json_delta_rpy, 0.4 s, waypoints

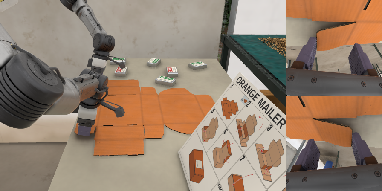R 304 -136 46, -22 26 -94, -8 -96 -25, 64. L 331 202 47, -26 -23 -94, -8 -96 26, 64. Base. Camera 390 -912 539, 12 88 -46, 99 -13 1

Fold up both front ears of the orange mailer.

{"right": {"position": {"x": 1.9, "y": 49.8, "z": 18.4}, "rotation": {"roll": -0.1, "pitch": -9.2, "yaw": -2.6}, "grip": 0.66}, "left": {"position": {"x": -6.6, "y": -49.0, "z": 18.1}, "rotation": {"roll": -1.5, "pitch": -9.2, "yaw": 2.7}, "grip": 0.66}, "base": {"forward": -0.3, "left": 0.0, "turn_left": 0.0}}
